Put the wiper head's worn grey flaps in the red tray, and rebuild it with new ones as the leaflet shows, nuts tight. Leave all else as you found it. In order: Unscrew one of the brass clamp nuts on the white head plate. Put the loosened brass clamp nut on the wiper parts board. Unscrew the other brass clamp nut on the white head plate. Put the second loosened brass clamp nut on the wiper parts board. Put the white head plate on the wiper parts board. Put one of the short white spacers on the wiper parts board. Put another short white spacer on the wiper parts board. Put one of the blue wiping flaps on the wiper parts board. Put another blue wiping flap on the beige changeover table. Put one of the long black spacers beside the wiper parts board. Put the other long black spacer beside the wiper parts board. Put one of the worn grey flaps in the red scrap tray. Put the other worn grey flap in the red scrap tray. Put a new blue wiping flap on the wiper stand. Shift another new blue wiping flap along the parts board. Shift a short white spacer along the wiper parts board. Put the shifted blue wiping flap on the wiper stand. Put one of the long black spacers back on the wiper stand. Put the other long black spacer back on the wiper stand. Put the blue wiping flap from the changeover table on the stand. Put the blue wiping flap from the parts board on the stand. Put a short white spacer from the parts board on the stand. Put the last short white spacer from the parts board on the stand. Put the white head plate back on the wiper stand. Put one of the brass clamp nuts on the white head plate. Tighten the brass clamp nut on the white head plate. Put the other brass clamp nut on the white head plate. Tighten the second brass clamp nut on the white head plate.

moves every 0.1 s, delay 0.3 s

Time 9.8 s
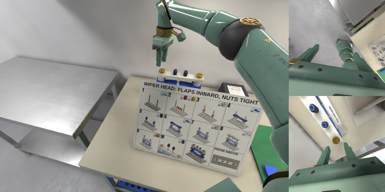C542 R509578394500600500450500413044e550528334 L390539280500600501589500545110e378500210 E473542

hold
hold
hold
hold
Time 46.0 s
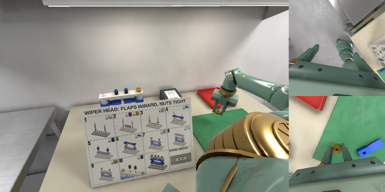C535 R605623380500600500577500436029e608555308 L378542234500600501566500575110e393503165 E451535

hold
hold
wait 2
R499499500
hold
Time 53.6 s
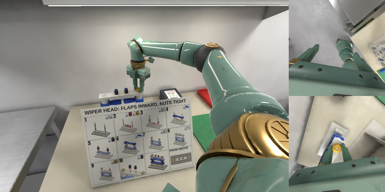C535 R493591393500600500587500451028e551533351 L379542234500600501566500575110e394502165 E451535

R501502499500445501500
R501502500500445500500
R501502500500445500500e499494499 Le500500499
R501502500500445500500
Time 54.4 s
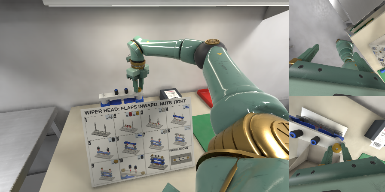C535 R493591393500600500550500587028e551530350 L378542234500600501566500575110e394503165 E451535

R501502500500445501500
R501502500500445501500
R501502500500445500500
R501502500501445500500
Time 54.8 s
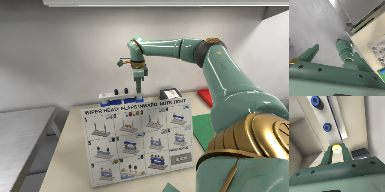C535 R493591393500600500481500598028e551530350 L378542234500600501566500575110e394503165 E451535

R501502501501446500500
R501502501500454500500
R501502501500464500500
R501502501500479500500
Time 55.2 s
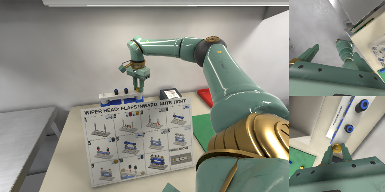C535 R493591393500600500415500553028e551529350 L378542234500600501566500575110e394503165 E451535

R501502501500493500514
R501502501500499500510
hold
hold
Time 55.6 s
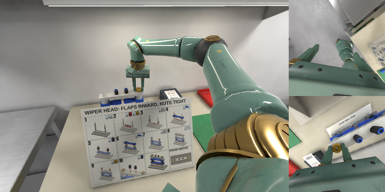C535 R493591393500600500400500503028e551528350 L378542234500600501566500575110e394503165 E451535

R500499499500502500500
R500499499500514500500
R500499500500528500500e500497499
R501500500500542500500
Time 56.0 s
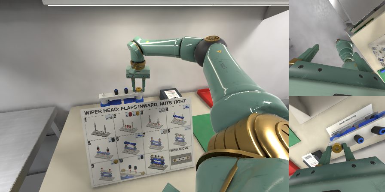C535 R493592393500600500400500502038e551529350 L378542234500600501566500575110e394502164 E451535

R500499500500552500500
R500500499500556500500
R501500499500557500500
R501499500500557500500
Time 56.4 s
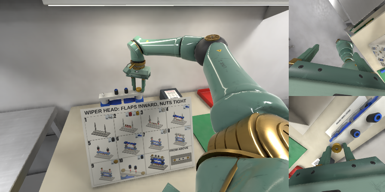C535 R493591393500600500413500549038e551528350 L379542234500600501566500575110e394502165 E451535

R500499500500557500500
R500500500500557499500
R500500499500556500500
R500500499500556500500
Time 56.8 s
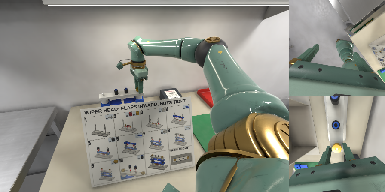C535 R494591393500600500470500595038e551529350 L379542234500600501566500575110e394502165 E451535

R500499500500557500500
R500499500500557500500
R501500500500557500500
R501500499500556500500e500501501
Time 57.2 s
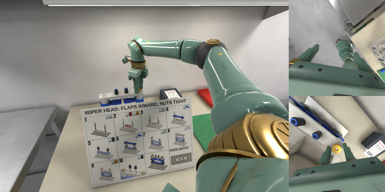C535 R493591393500600500561500579038e551532350 L379542234500600501566500575110e394502165 E451535

R501500499499556499500
R500499500499557500500
R500500500500557500500
R500500500500557499500
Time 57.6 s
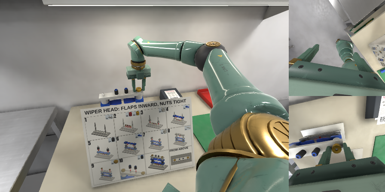C535 R494592393500600500599500516038e552533350 L378542234500600501566500575110e394502165 E451535

R500500499500557499500
R500500499500556500500
R501499500500556500500
R500499500499557500500e500501500
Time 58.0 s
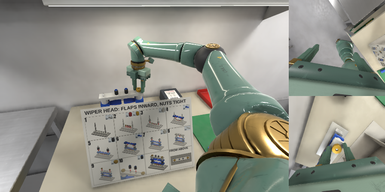C535 R493592393500600500569500428038e551535351 L378542234500600501566500575110e393503165 E451535

R500500500500557500500
R500499499500556499500
R501499499499555500500
R500500499500547500500
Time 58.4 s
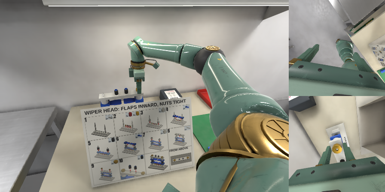C535 R493591393500600500502500400038e552535351 L379542234500600501566500575110e393502165 E451535

R500500500500536500500
R500500500500520500500
R500499500500507500500
hold
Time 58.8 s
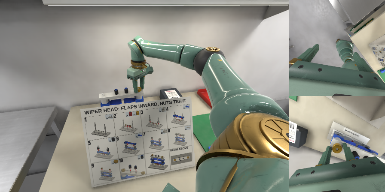C535 R493591393500600500425500434038e552537351 L379541234500600501566500575110e394502165 E451535

hold
R501500499
hold
hold
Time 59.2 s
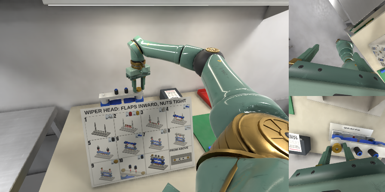C535 R493591393500600500418500443038e552537351 L379541234500600501566500575110e394502165 E451535

hold
R500500500500500500462
hold
hold
hold
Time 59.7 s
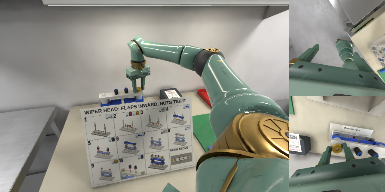C535 R494591393500600500418500443038e552537351 L379541234500600501566500575110e394502165 E451535

R500500500500492500500
R500499500500479500500
R500499500500464500500
R501499500500452500500
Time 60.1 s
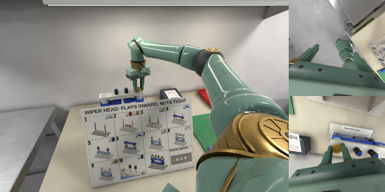C535 R493591393500600500421500439028e552537351 L379541234500600501566500575110e394502165 E451535

R500499500500446501500e501493499
R500499500500444501500
R500499500500443501500
R500499500500443500500
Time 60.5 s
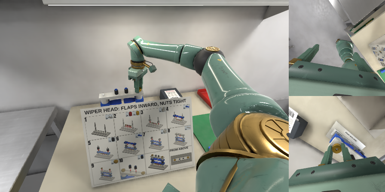C535 R494591393500600500465500406028e552537351 L379541234500600501566500575110e394502165 E451535

R500499500501443501500
R500499500501443501500
R501499500500443500500
R500499500500443501500
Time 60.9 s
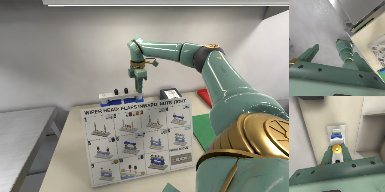C535 R493591393500600500548500412028e551535351 L379542234500600501566500575110e394503165 E451535

R500499500501443501500
R501499500500444501500
R501499500500444501500
R501499500500443501500e501494499 Le500500500
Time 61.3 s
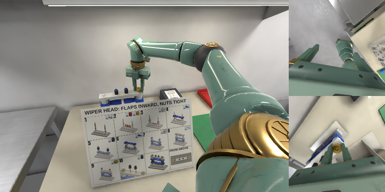C535 R493591393501600500599499490028e551533351 L378542234500600501566500575110e394502165 E451535

R501499500500443501500
R501499500500443501500
R501499500500443501500
R501499500500443501500
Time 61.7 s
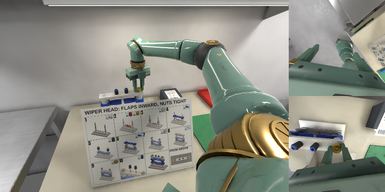C535 R493591393501600500580499560028e551532350 L379542234500600501566500575110e394502165 E451535

R501499500499443501500
R501499500499443501500
R501499500500444501500
R501499500500444500500
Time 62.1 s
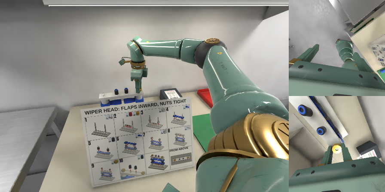C535 R493591393501600500507500600028e551530350 L379542234500600501566500575110e394502165 E451535

R501499500500443500500
R501499500500443501500
R501499500500448500500e498493499
R501499500500458500500
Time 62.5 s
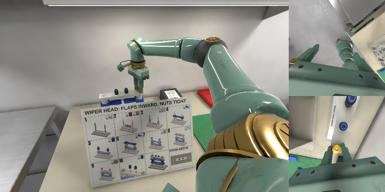C535 R493591393500600500422500563028e551529350 L379542234500600501566500575110e394502165 E451535

R501499500500472500500
R501499500500487500500
R501500500500497500514
R501500500500500500510
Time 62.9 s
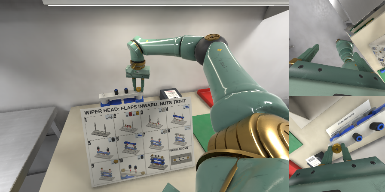C535 R493591393500600500400500505028e551527350 L379542234500600501566500575110e394502165 E451535

hold
R500499500
R500499500500508500500
R500499500500521500500
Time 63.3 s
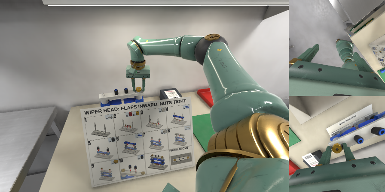C535 R493591393500600500400500502038e550527350 L379542234500600501566500575110e394502165 E451535

R501500499500536500500
R500500499500548500500
R500500500500555500500
R500500500500556500500
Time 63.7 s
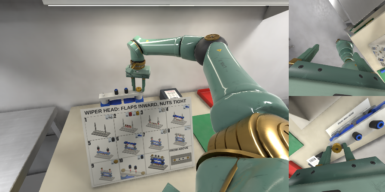C535 R493591393500600500403500523038e550527350 L379542234500600501566500575110e394502165 E451535

R500499500500557500500
R501499499500557500500
R501499499500557500500
R500499500500557500500
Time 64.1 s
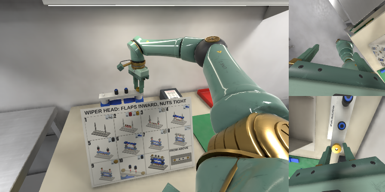C535 R493591393500600500450500587038e551529350 L379542234500600501566500575110e394502165 E451535

R500500500500556500500
R500500500500556500500
R500500499500557500500
R501500499500557499500e498501500
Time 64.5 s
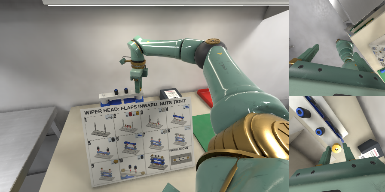C535 R493591393500600500543500590038e551531350 L379542234500600501566500575110e394502165 E451535

R500499500500557499500
R500499500500557500500
R500500499500556500500
R501500499500556500500
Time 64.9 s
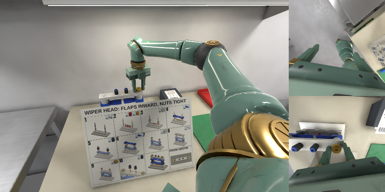C535 R493591393500600500593499537038e551532350 L378542234500600501566500575110e394503165 E451535

R501499500500557500500
R501500500499557500500
R500500500499557500500e500500500
R500500500500557499500
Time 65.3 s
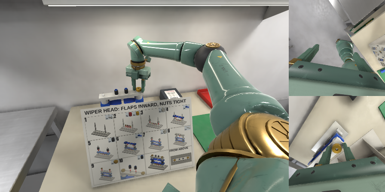C535 R493591393500600500589500454038e552534350 L378542234500600501566500575110e394503165 E451535

R499499499500556499500
R500499499500556500500
R501499500500557500500
R501499500500557500500
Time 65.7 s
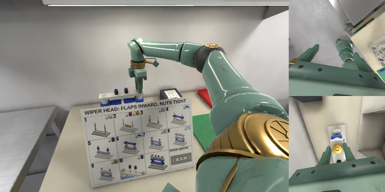C535 R493591393500600500523500403038e552534351 L379542234500600501566500575110e394502165 E451535

R500500499500551500500
R500500499499542500500
R500500500499529500500
R500499500500513500500
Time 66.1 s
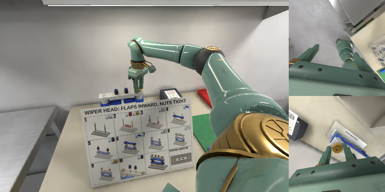C535 R494591393500600500442500418038e552536351 L379542234500600501566500575110e394502165 E451535

hold
hold
R500500499500500500462
hold
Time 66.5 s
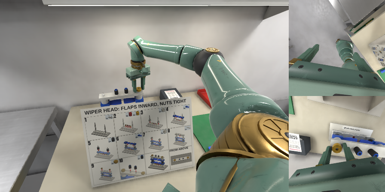C535 R493591393500600500418500443038e552537351 L379542234500600501566500575110e394502165 E451535

hold
hold
R501500500500497500500
R501500500500485500500
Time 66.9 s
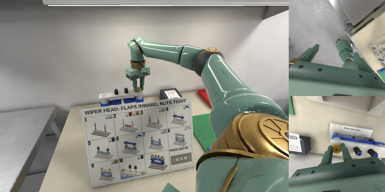C535 R493591393500600500418500443028e552537351 L379542234500600501566500575110e394502165 E451535

R501500500500471500500
R501500500500458500500
R500500500500448501500
R500500500500444501500
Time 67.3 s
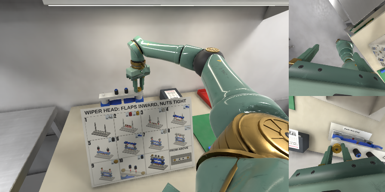C535 R493591393500600500432500426028e552537351 L379542234500600501566500575110e394502165 E451535

R501499500500444501500e500493500
R501499500500443501500
R501499500500443501500
R501499500500443501500
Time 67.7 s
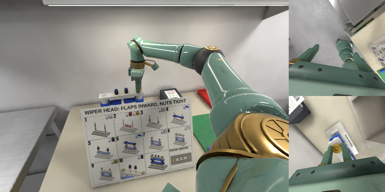C535 R493591393500600500496500400028e552536351 L379542234500600501566500575110e394502165 E451535

R500499500500443501500
R500499500500444501500
R501499500500444501500
R501499500500443501500
